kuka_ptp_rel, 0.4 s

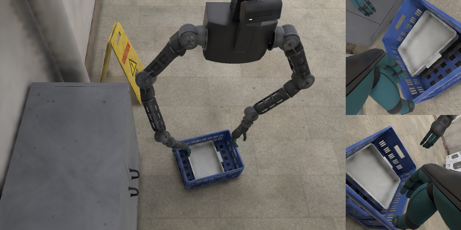R joints 19 47 -67 69 -59 34 39, 385 -262 291, 39 10 -92, -26 97 0, 47, tips 15 16 124, 21 78 125, 4 78 125, -12 78 122. L joints 8 38 -75 94 -13 -37 9, 293 120 292, 33 33 -89, -34 92 21, 46, tips 15 -17 124, 21 -78 125, 4 -78 125, -12 -78 122. Torso joints 89. Base. Camera 1168 -375 2097, -51 3 -86, 2 100 3

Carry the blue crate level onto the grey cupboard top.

R: PTP_REL {A1 -0.15, A2 -0.03, A3 0.23, A4 0.01, A5 -0.18, A6 0.08, A7 0.06}
R: GRIP(46.7)
L: PTP_REL {A1 -0.03, A2 -0.14, A3 0.04, A4 -0.14, A5 -0.02, A6 0.02, A7 -0.04}
SET_torso({t1 -35.6})
